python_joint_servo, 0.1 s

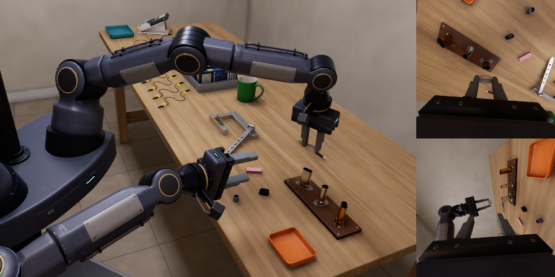R joints 26 89 74 96 42 -16 138, 579 141 220, 49 86 -17, -19 -8 -98, 53. L joints 0 66 -43 29 11 79 58, 678 390 171, 5 17 -98, -97 24 -1, 29. Torso joints 539. Camera 780 -524 733, -35 77 -54, 90 44 4
right.servo_j([0.459, 1.549, 1.283, 1.676, 0.737, -0.274, 2.409])
right.gripper.move(0.053)
left.servo_j([0.006, 1.151, -0.748, 0.504, 0.198, 1.381, 1.021])
left.gripper.move(0.029)
torso.move(0.539)

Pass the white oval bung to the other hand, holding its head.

right.servo_j([0.458, 1.549, 1.284, 1.676, 0.736, -0.275, 2.409])
left.gripper.move(0.000)
